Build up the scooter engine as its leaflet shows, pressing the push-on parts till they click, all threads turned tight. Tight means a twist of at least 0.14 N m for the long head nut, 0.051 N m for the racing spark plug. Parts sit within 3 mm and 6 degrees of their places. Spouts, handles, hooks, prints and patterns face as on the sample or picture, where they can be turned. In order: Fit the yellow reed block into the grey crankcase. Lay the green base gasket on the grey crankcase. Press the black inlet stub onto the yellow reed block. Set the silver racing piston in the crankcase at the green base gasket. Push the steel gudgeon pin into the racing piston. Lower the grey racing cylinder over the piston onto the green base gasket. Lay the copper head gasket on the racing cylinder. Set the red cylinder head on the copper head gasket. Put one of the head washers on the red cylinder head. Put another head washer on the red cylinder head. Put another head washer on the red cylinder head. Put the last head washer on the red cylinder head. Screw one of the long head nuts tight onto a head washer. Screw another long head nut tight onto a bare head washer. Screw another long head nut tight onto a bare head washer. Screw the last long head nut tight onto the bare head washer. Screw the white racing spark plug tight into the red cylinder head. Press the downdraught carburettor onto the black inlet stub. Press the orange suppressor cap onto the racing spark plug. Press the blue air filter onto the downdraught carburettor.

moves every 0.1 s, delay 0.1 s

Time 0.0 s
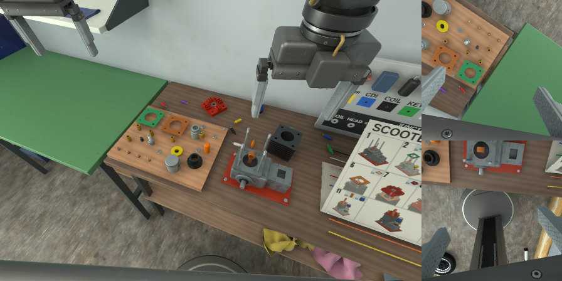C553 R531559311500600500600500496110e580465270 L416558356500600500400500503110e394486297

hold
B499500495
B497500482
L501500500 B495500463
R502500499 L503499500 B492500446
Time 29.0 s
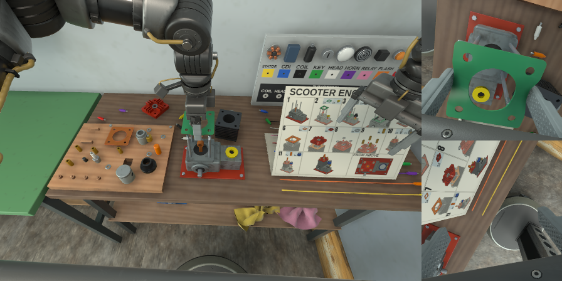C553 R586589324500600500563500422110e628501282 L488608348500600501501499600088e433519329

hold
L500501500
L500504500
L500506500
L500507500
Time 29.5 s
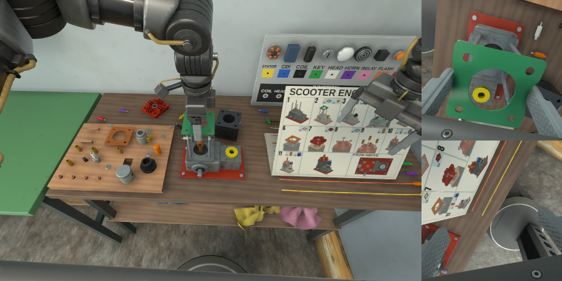C553 R586589324500600500563500422110e628501282 L488609348500600501501499600088e433520329

L500507500
L500509499
L499517499
L499526500
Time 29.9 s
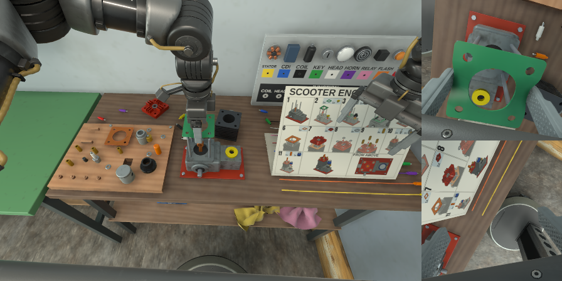C553 R586589324500600500563500422110e628501282 L488612347500600501501499600088e433523330

L500534500
L500540500
L500541500e504527506
L500538500e506523504
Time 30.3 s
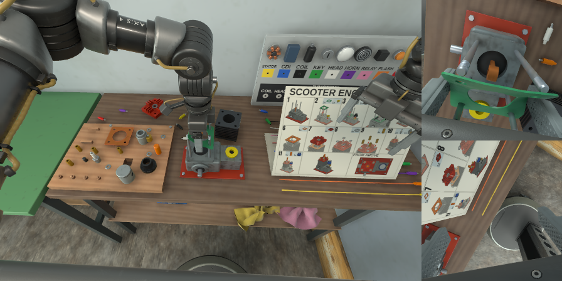C553 R586589324500600500563500422110e628501282 L488627347500600501501499600088e435533333

L500529500e503519503
L500519500e502514502
L500510500
hold
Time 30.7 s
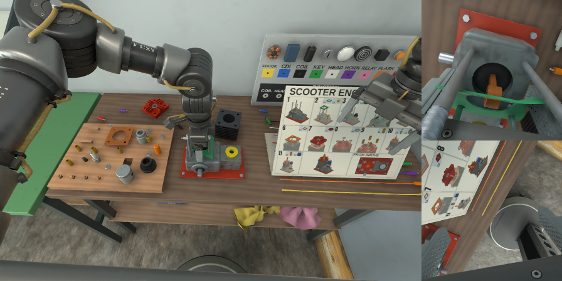C553 R586589324500600500563500422110e628501282 L488637348500600501502499600088e436539334

hold
hold
L500491500
L500478500
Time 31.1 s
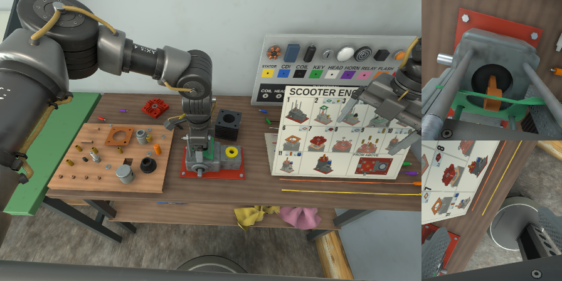C553 R586589324500600500563500422110e628501282 L488637348500600501502499600088e436538334

L500461500
L499452500
L499448500
L499451500e496464490
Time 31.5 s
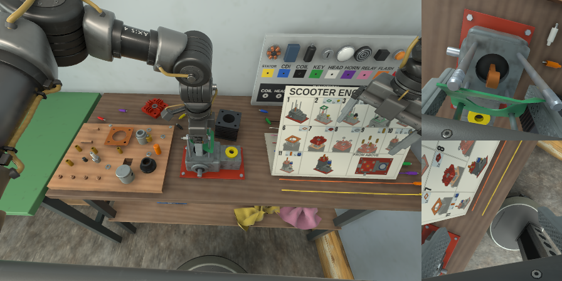C553 R586589324500600500563500422110e628501282 L488622347500600501502499600088e433527332

L500462500500500500500
L500473500
L500487500
hold
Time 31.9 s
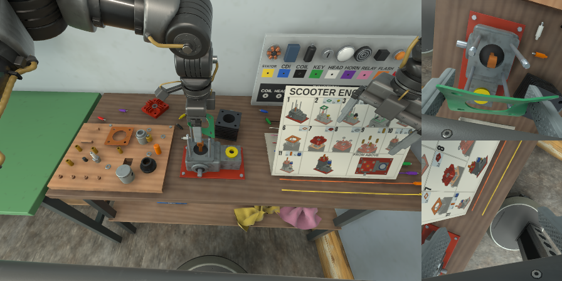C553 R586588324500600500563500422110e628501282 L488608347500600501502499600088e432518329

hold
L499494490
L499489477e496484494
L499490460e495480492
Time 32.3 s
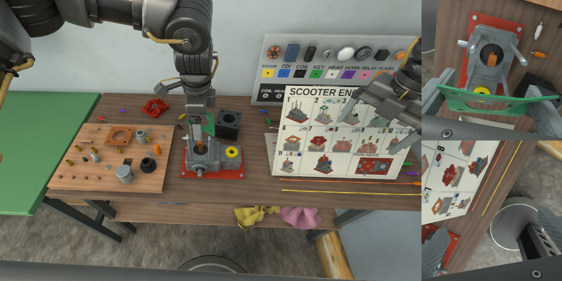C553 R586589324500600500563500422110e628501282 L488606345500600501502499600088e432516328

L498495447e497484493
L498500442e499492496
L498502445e503495498
L499502457e506496498
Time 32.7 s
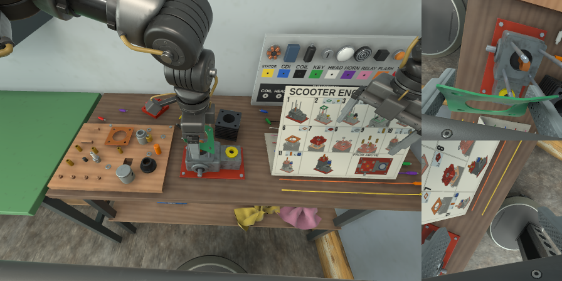C553 R586589324500600500563500422110e628501282 L488605325500600502502498600088e431511326

L499501470e506498499
L500501483
hold
hold
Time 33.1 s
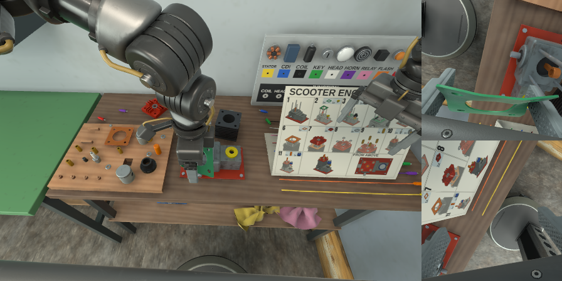C553 R586589324500600500563500422110e628501282 L487605314500600502502498600088e433511326

hold
L489503506499500500500
L477506512
L463511520499500500500
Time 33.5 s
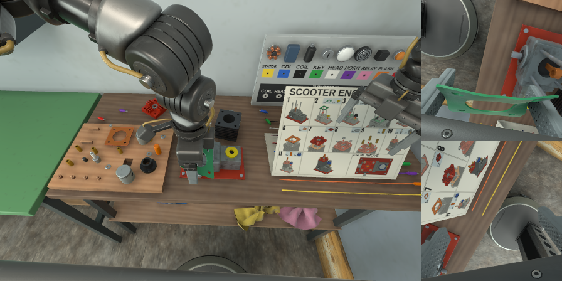C553 R586589324500600500563500422110e628501282 L485606315500600501502499600088e428512326

L454514525
L449515528
L449514528e450512493
L450514528e453510490
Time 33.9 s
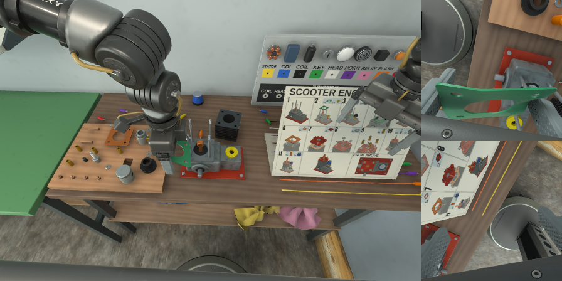C553 R586589324500600500563500422110e629501282 L467611325500600500502500600088e408518325

L450514528
L449514528
L449515528
L450515528
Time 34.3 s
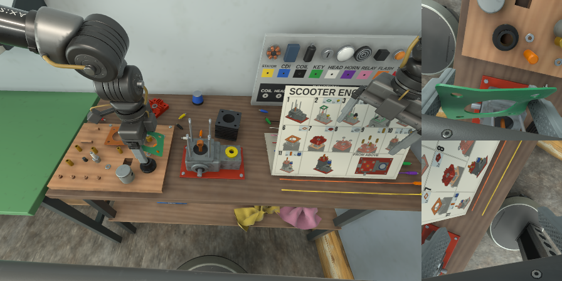C553 R586588324500600500563500422110e628501282 L446617336500600500502500600088e390523320

L450515528
L450514528e474510487
L449514528e478509488
L450514528e482509490
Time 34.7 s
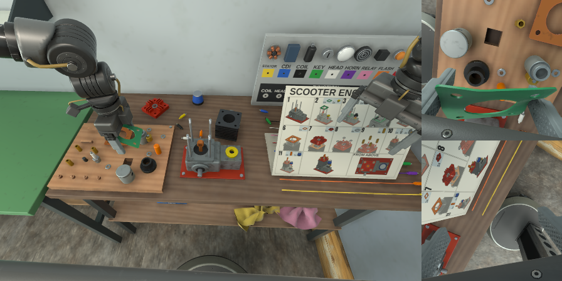C553 R586588324500600500563500422110e628501282 L425623347500600499502501600088e379528315

L449514528
L450514529
L450514529e490519497
L451515528
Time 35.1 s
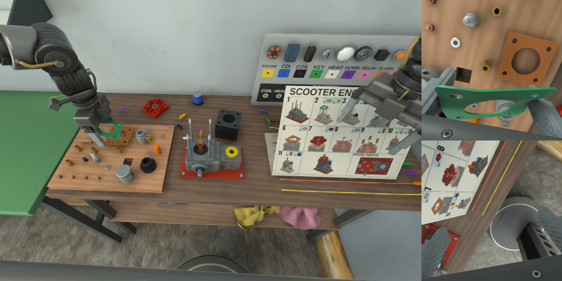C553 R586588324500600500563500422110e629501282 L405629359500600499502501600088e374534312

L451518528
L454522527501501500500e504525507
L457528524
L469535517
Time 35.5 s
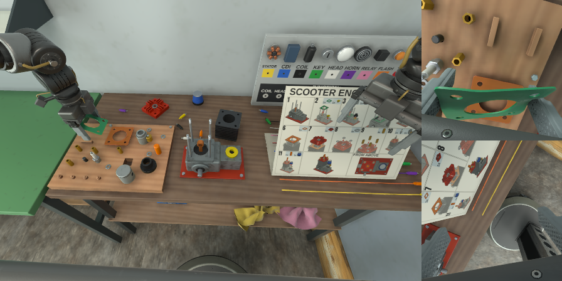C553 R586589324500600501563500422110e628501282 L384637369500600500502500600088e375544315

L483537512e511532510
L495532506
L500523502501500501508
L502511500
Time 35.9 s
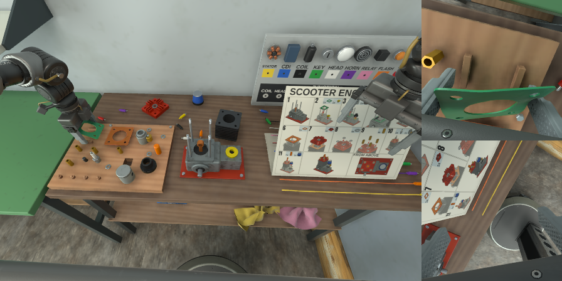C553 R586589324500600500563500422110e628501282 L378651373500600500503500600088e379554317

L501504500500500500500
hold
hold
hold
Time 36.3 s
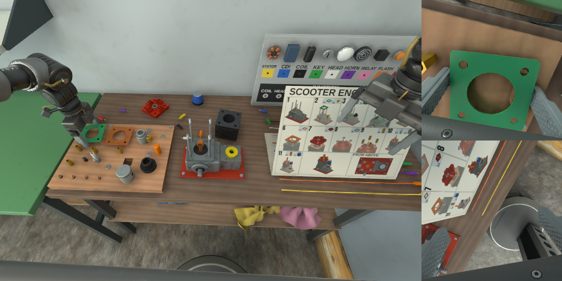C553 R586589324500600501563500422110e628501282 L378652374500600500503500600096e379555318

hold
hold
hold
L503498499500494500500
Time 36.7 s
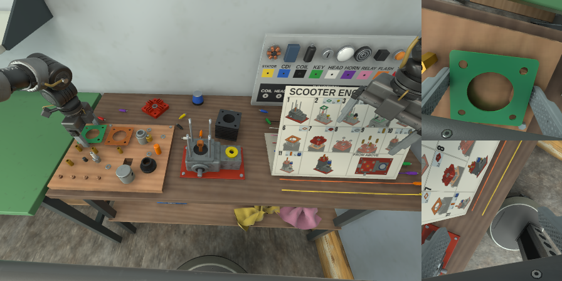C553 R586589324500600500563500422110e628501282 L378652374500600500503500600096e379555318

L506495500500489500494
L505495500500490500500
hold
hold
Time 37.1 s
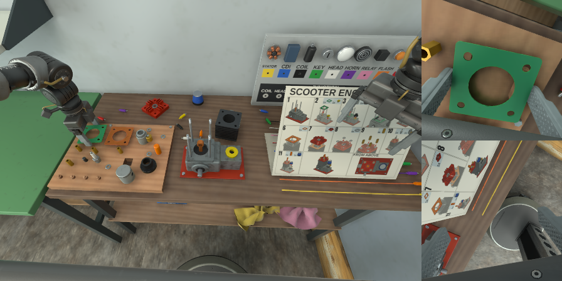C553 R586589324500600500563500422110e628501282 L379651373500600500492500600090e379555318

hold
hold
L504489499500501499500
L510477497
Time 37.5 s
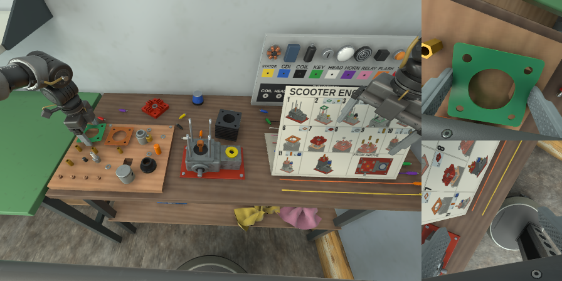C553 R586589324500600500563500422110e628501282 L379651373500600500491500600090e378554317

L525469494
L540470490500501500500
L550472488500502500500
L552476487500502500500
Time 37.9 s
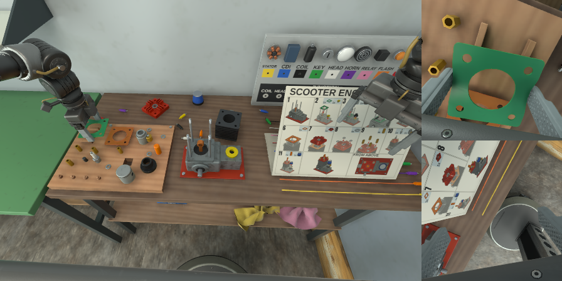C553 R586589324500600500563500422110e628501282 L391639371501600500493500600090e376546316

L554477487500502500500e511480506
L553478487e517476509
L553478487499502499500e520477510
L554478486e523476510
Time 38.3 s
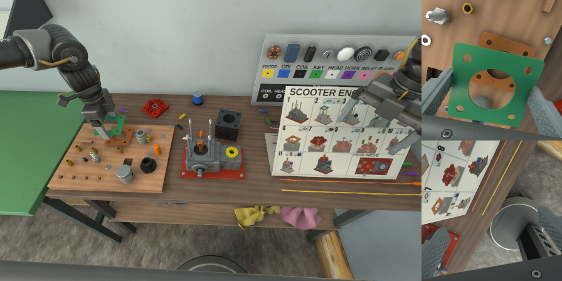C553 R586589324500600500563500422110e628501282 L413630366500600501495499600090e382538319

L553477487e527476511
L552477486500502500500e528481511
L553477487500502500500e529485511
L553478487e534479510
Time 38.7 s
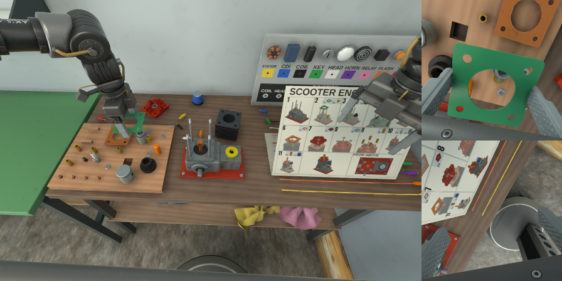C553 R586589324500600500563500422110e628501282 L434621360500600501498499600090e392530323

L554478487499502500500e537476509
L553478487e536479507
L554477486500502499500e538482506
L552478487e541477502
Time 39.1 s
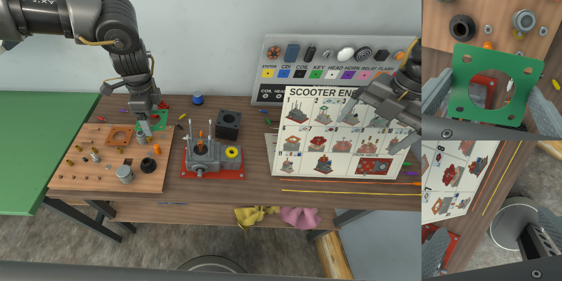C553 R586589324500600500563500422110e628501282 L456612355500600500500500600090e408521326

L553479487500502500500e544477501
L553483486e545484501
L550492487
L542502490500501499500
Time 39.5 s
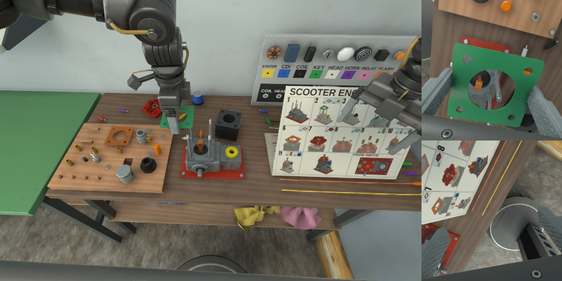C553 R586589324500600500563500422110e628501282 L478604350500600500502500600090e426514327

L528512494500502499500
L514517497500502499500
L504513499
hold
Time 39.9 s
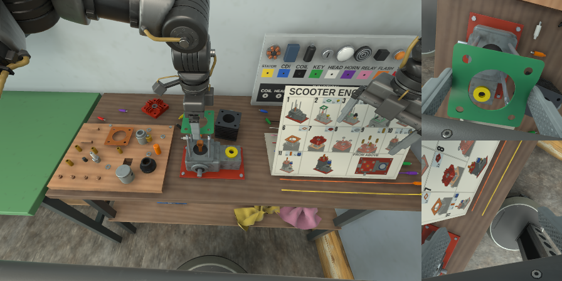C553 R586589324500600500563500422110e628501282 L488609348501600500504500600090e432518329

L500500499500500500500
L500500499
hold
hold
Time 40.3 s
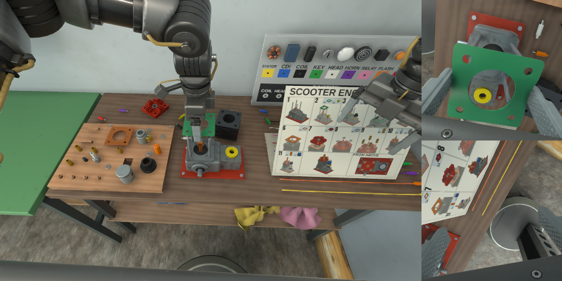C553 R586589324500600500563500422110e628501282 L488609348501600500504500600090e433518329

L499502501
L498505501
L499507500501500500500
L499506500
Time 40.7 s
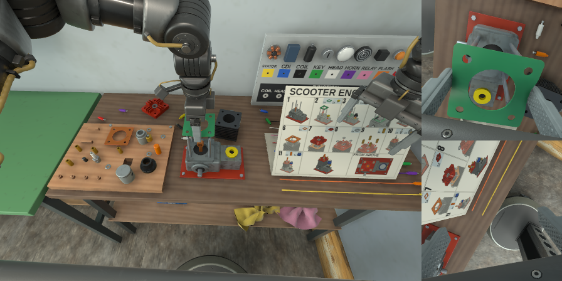C553 R586589324500600500563500422110e628501282 L488610348501600500504500600090e432520329

L500505500
L500505500
L500506500
L500507500
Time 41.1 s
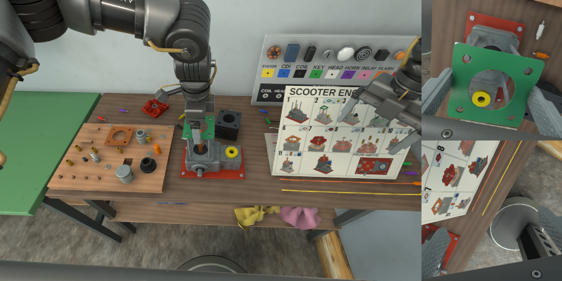C553 R586589324500600500563500422110e628501282 L488613348501600501504499600090e433521330

L500506500
hold
hold
hold
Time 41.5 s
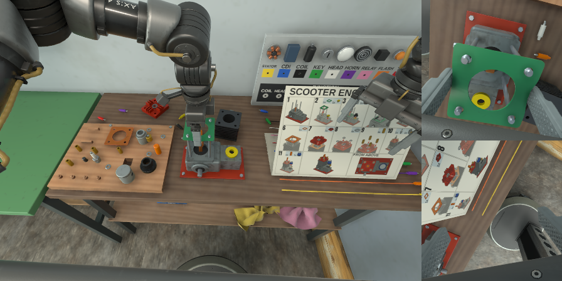C553 R586589324500600500563500422110e628501282 L488615348501600501504499600090e433522330

L500511499
L499523499
L499533500e503521506
L500535501e506520505
